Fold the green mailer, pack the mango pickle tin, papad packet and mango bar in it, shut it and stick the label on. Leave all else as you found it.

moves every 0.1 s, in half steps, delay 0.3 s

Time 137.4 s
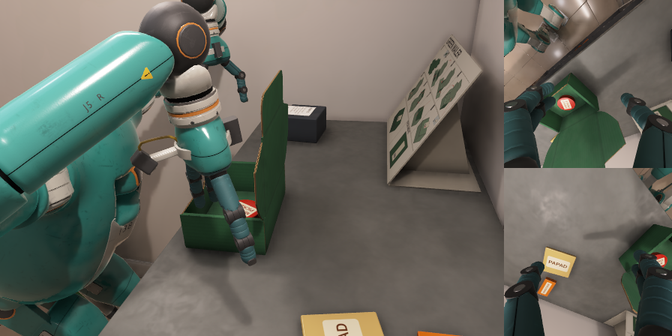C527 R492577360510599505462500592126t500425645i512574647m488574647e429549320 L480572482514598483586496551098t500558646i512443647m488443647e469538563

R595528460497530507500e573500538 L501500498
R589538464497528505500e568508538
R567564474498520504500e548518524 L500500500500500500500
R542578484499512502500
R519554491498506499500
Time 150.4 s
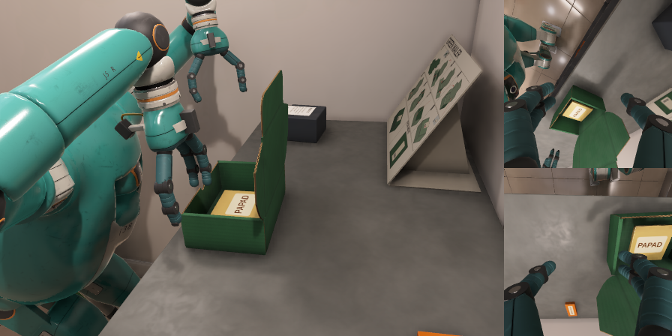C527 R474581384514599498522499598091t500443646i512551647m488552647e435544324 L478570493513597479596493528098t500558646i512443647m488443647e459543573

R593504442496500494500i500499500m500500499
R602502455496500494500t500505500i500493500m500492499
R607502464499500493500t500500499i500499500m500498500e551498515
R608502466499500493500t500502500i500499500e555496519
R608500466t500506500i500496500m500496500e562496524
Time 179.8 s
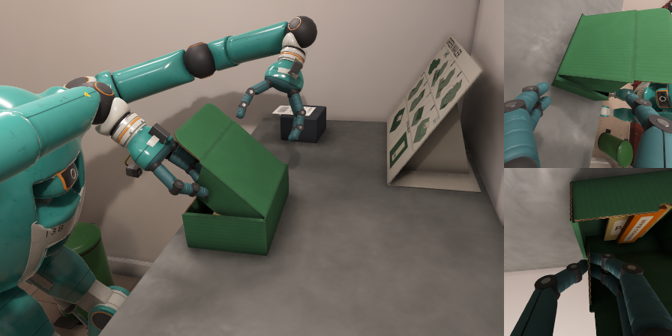C527 R475590407572567483527495596000t500494645i512508645m488507646e416547345 L508582461461567436416447496112t500565645i512436647m488436647e466561530

L490520407
L489526420499498497500
L489528442
Rt500525486m500472482 L488528464
L492518483500500500500
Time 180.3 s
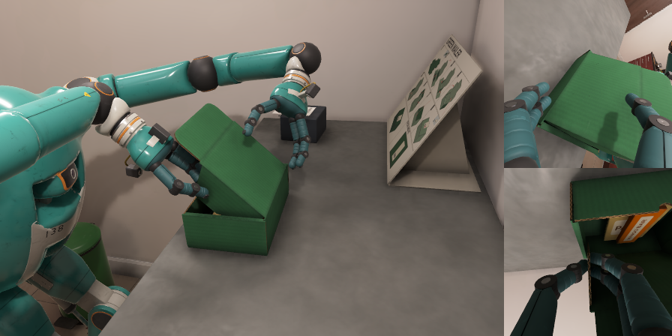C527 R475590407572567483527495596000t500494645i512508645m488507646e416547345 L508585438463557426426434486112t500565645i512436647m488436647e468566521

hold
L502500501
hold
Rt500519490i500483491m500478488
Rt500507497i500494497m500492496
Rt500499500i500501500m500501500
Rt500498500i500502500m500502500
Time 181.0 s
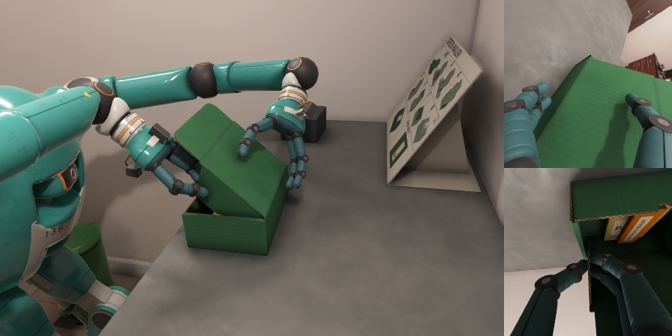C527 R475590407572567483527495596000t500494645i512508645m488507646e416547345 L506591429464557426426434485112t500565645i512436647m488436647e468569518

Rt500497500i500503500m500503500
Rt500496500i500504500m500504500
Rt500486500i500512501m500512500
Rt500475499i500520501m500519500
Rt500468498i500526500m500525500
Rt500472499i500529500m500528500
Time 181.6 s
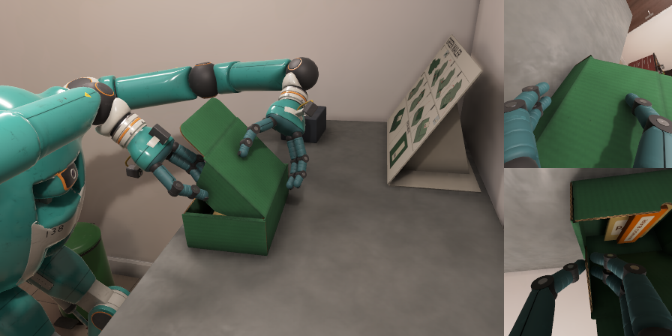C527 R476590407572567483528495596006t500489645i512512646m488512646e416547345 L506591429464557426426434485112t500565645i512436647m488436647e468569518

Rt500477500i500527500m500526500
Rt500487501i500516500 Lt500500501
hold
hold
Ri500501500
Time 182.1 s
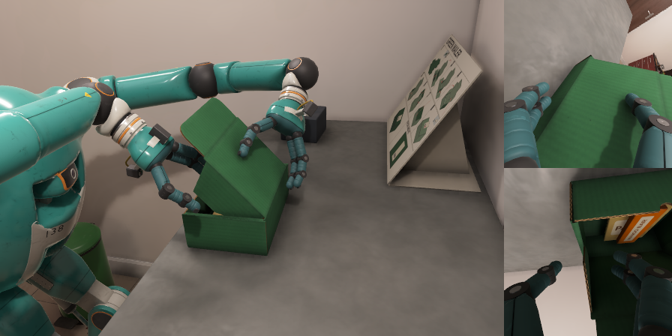C527 R476590407572567483528495596081t500450645i512549647m488547647e416547345 L506591429464557426426434485112t500565645i512436647m488436647e468569518

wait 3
R497496501500498500500 Lt500501499
R481486502499496502500
R464476501496496505500
R455470488498496508500
R452470467500498513500
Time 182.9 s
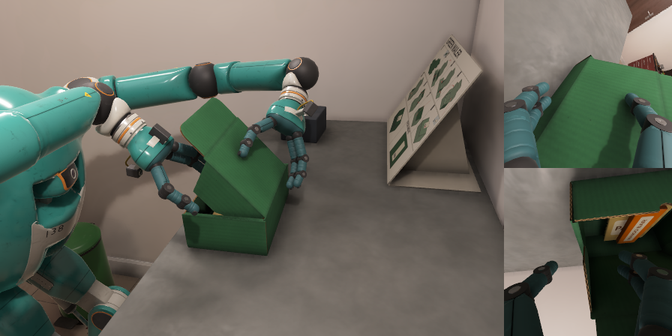C527 R475589407572567483527495596089t500446645i512553647m488552647e415546344 L506591429464557426426434486112t500565646i512436647m488436647e468569518

R460480433503500517500 L496502500502500496500
R473486410505500522500 L491504500503502495500
R484458429503496532500e436490466 L489506499503504495500
R494420466501488540500 L490506502501504494500
R503402508500484544500 L491508505501504494500
